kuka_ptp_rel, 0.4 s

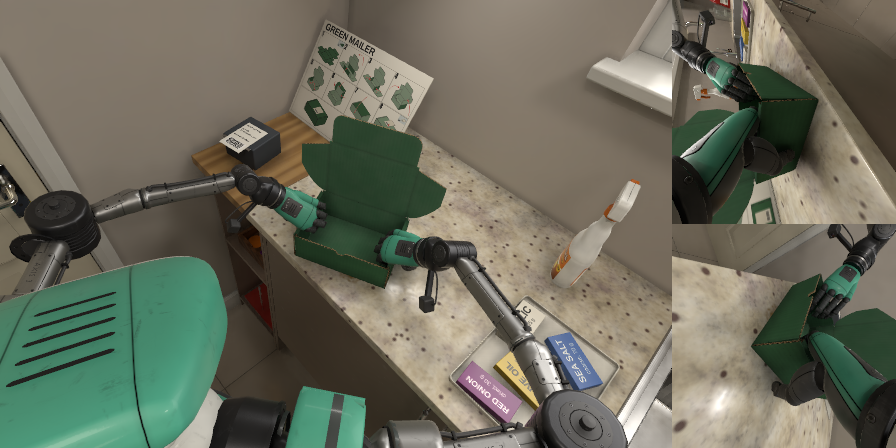R joints 111 79 -111 107 109 -42 -69, 526 -290 935, 44 -11 -89, 20 98 -2, 27, tips 14 26 124, 21 68 126, 4 68 125, -12 69 122, -27 70 109. L joints 96 23 -94 78 111 -40 -87, 601 -73 944, 60 -22 -77, 43 90 9, 3, tips 17 -38 124, 22 -58 126, 3 -54 124, -12 -51 121, -27 -52 109. Torso joints 236. Base. Camera -49 -207 1708, 65 7 -76, 17 -98 5

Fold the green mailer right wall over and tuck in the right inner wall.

R: PTP_REL {A1 -0.61, A2 -4.04, A3 1.25, A4 -5.98, A5 6.65, A6 -6.98, A7 -0.14}
R: GRIP(27.2)
L: GRIP(0.0)
